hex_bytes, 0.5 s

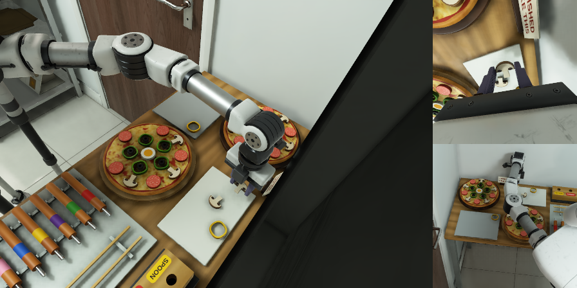R 135 614 345, -1 100 0, 74 1 -67, 40. Base. Camera 674, 9 79 61, 99 -11 0

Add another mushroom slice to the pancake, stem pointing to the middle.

72718E7887F880A345A3B800800800
